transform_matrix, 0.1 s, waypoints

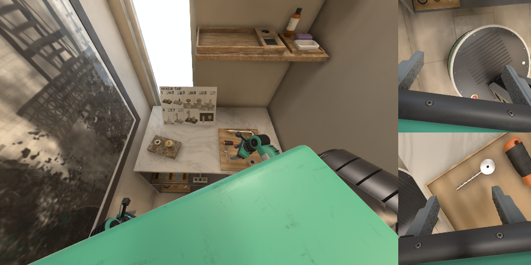R 403 -384 849, 32 30 -90, 68 -73 0, 74. L 279 199 830, 18 -35 -92, -66 -74 15, 110. Base. Head -23 54. Camera 118 -30 1622, 54 -22 -81, -39 -92 0
right matrix: 0.657 0.683 0.319 0.403 0.616 -0.731 0.295 -0.384 0.435 0.003 -0.900 0.849; gripper: 0.074
left matrix: 0.728 -0.661 0.183 0.279 -0.580 -0.735 -0.350 0.199 0.366 0.148 -0.919 0.830; gripper: 0.110
base: 0.000 0.000 0.000
head: -0.396 0.950

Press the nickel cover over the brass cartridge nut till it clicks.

right matrix: 0.725 0.511 0.463 0.343 0.430 -0.860 0.275 -0.476 0.538 0.000 -0.843 0.826
left matrix: 0.728 -0.661 0.182 0.279 -0.580 -0.736 -0.349 0.200 0.365 0.148 -0.919 0.830
base: 0.000 0.000 0.001
head: -0.394 0.949
